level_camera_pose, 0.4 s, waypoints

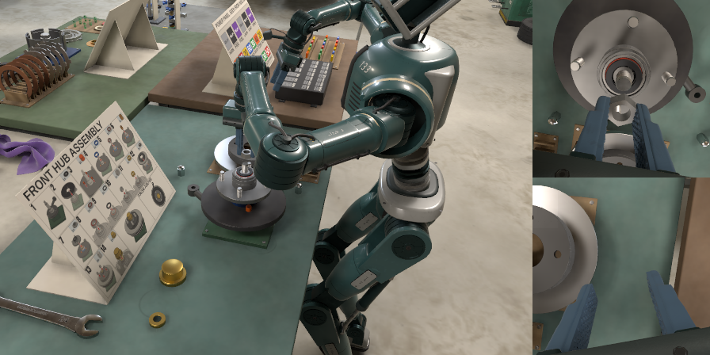R 69 650 1464, -33 94 -5, -13 0 99, 48. L -10 632 1017, 1 100 -1, -97 1 23, 23. Base. Camera 845, 3 57 82, 100 -6 0
R517662616467594495487500599048 L498658504501600499403501523023 B500500500

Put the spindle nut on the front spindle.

L497659500501600499403501523012
